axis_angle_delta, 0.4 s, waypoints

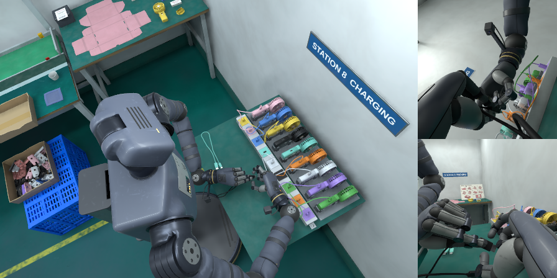R 361 51 97, -57 59 -58, 35 81 47, 15, tips 18 25 107, 17 68 108, 7 44 67, -10 43 59, -21 40 54. L 348 47 111, 93 2 -38, -33 54 -77, 0, tips 12 -37 125, 19 -53 126, 7 -45 63, -11 -43 55, -22 -42 51. Base. Camera 234 -307 1224, -1 47 -88, 96 -25 -14

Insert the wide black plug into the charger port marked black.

right position: 0.6 -0.3 0.1; gripper: 1.5; thumb: 0.0 0.1 -0.1; index: 0.0 -0.1 -0.1; middle: 0.0 0.0 0.7; ring: 0.0 -0.3 0.5; little: 0.1 -0.2 0.4
left position: 0.0 0.0 0.0; thumb: 0.4 -1.7 -0.5; index: 0.1 1.5 -0.6; middle: 0.0 0.0 0.0; ring: 0.0 0.0 0.0; little: 0.0 0.0 0.0
